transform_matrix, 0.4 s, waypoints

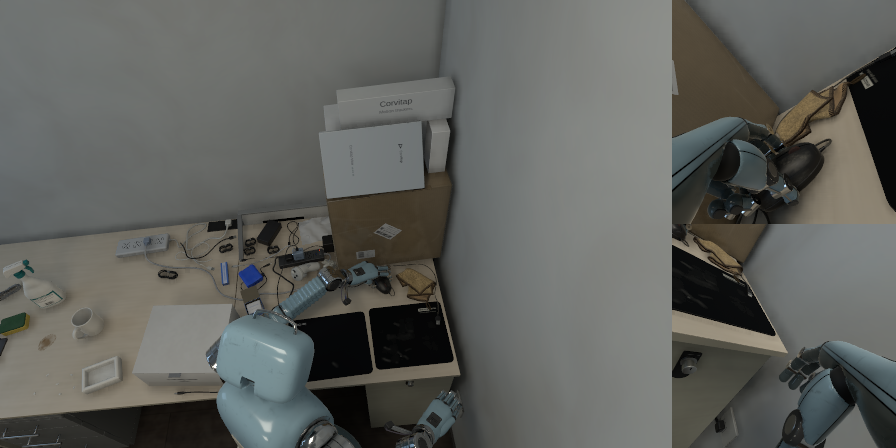R 384 -277 22, 0 0 -100, 100 0 0, 108, tips 16 23 126, 25 155 127, 7 155 127, -11 156 122, -28 156 103. L 640 169 17, 7 -2 -100, -94 34 -7, 48, tips 19 -82 125, 28 -146 130, 8 -147 131, -9 -63 72, -21 -61 63. Camera -10 -395 1501, 41 47 -78, 66 -75 -10
right matrix: -0.001 1.000 -0.001 0.384 1.000 0.001 0.000 -0.277 0.000 -0.001 -1.000 0.022; gripper: 0.108; thumb: 0.016 0.023 0.126; index: 0.025 0.155 0.127; middle: 0.007 0.155 0.127; ring: -0.011 0.156 0.122; little: -0.028 0.156 0.103
left matrix: -0.338 -0.939 0.067 0.640 -0.941 0.337 -0.024 0.169 0.000 -0.071 -0.998 0.017; gripper: 0.048; thumb: 0.019 -0.082 0.125; index: 0.028 -0.146 0.130; middle: 0.008 -0.147 0.131; ring: -0.009 -0.063 0.072; little: -0.021 -0.061 0.063

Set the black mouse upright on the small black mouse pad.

right matrix: 0.000 1.000 -0.001 0.384 1.000 0.000 0.000 -0.277 0.000 -0.001 -1.000 0.022
left matrix: -0.338 -0.939 0.067 0.640 -0.941 0.337 -0.024 0.170 0.000 -0.071 -0.998 0.021; gripper: 0.034; thumb: 0.016 -0.090 0.122; index: 0.028 -0.139 0.132; middle: 0.008 -0.142 0.131; ring: -0.010 -0.063 0.072; little: -0.020 -0.060 0.064
